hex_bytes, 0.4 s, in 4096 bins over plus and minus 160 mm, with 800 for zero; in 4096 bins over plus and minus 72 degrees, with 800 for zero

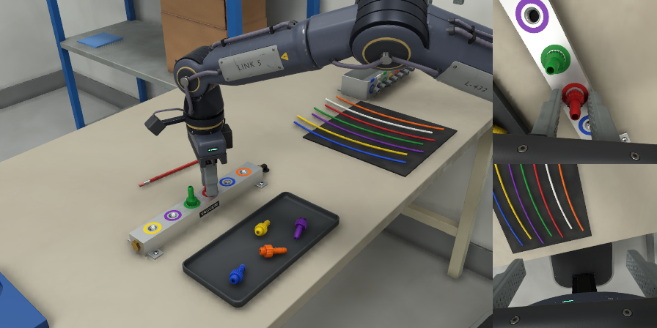R 395 292 1067, 0 100 0, 78 0 63, 110. L -86 533 785, -1 100 0, -29 -1 96, 28. Camera 1383, -2 53 85, 100 3 0

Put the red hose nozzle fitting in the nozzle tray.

8008008008008008000008068087FA8047FF633E95
